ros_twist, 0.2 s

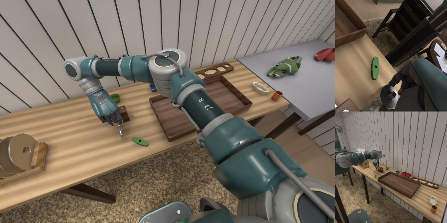R 510 54 110, 0 0 -100, -94 -34 0, 25, tips 15 18 124, 15 73 126, 6 43 74, -10 40 66, -22 39 59. Base. Head -21 52. Camera 125 -28 583, 57 -22 -79, -36 -93 0

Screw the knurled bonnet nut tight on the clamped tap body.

twist: {linear: {x: 0.000, y: 0.000, z: 0.000}, angular: {x: 0.00, y: 0.00, z: -0.49}}
gripper: {position: 0.009}
thumb: {thumb_x: 0.005, thumb_y: 0.057, thumb_z: -0.009}
index: {index_x: 0.007, index_y: -0.053, index_z: -0.014}
middle: {middle_x: 0.000, middle_y: -0.003, middle_z: -0.011}
ring: {ring_x: 0.000, ring_y: 0.001, ring_z: -0.007}
little: {little_x: 0.004, little_y: 0.000, little_z: -0.010}
cmd_vel: {linear: {x: 0.000, y: 0.000}, angular: {z: 0.00}}
head: {pan: 0.00, tilt: 0.00}
